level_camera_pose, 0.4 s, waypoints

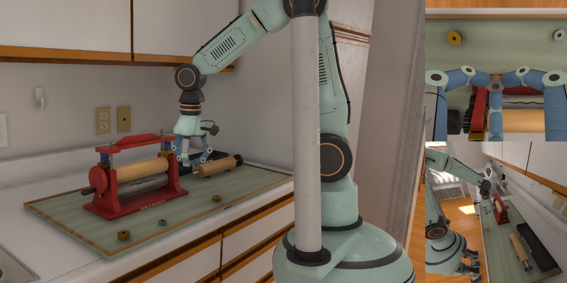R -56 287 1020, 1 100 0, -94 1 -34, 17, tips 0 -17 132, 14 8 132, -14 8 132. Base. Camera 426, 1 21 98, 100 -4 0
R486572505501600500406501466017t500500500i500500500m500500500 B500500500

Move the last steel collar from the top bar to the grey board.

R490593498501600499406500466002t500504498i494497497m506496497
